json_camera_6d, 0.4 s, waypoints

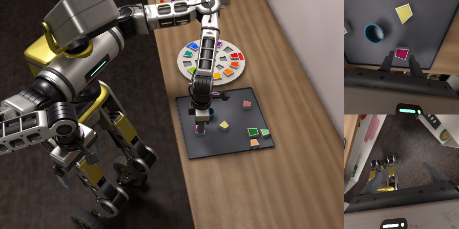R -240 140 1023, 3 63 78, -52 67 -52, 110. L 103 38 1407, 2 63 78, 3 78 -63, 41. Base. Camera 1172, -3 -63 -78
{"right": {"position": [-0.240, 0.140, 1.023], "rotation": [0.853, 0.392, -0.343, -0.521, 0.674, -0.523], "gripper": 0.110}, "left": {"position": [0.103, 0.038, 1.407], "rotation": [0.999, -0.035, 0.000, 0.027, 0.780, -0.626], "gripper": 0.041}, "base": [0.000, 0.000, 0.000]}

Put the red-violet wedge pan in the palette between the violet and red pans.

{"right": {"position": [-0.240, 0.140, 1.023], "rotation": [0.853, 0.393, -0.343, -0.521, 0.674, -0.523], "gripper": 0.110}, "left": {"position": [0.104, 0.051, 1.424], "rotation": [0.999, -0.039, -0.005, 0.028, 0.783, -0.621], "gripper": 0.041}, "base": [0.000, 0.000, 0.000]}
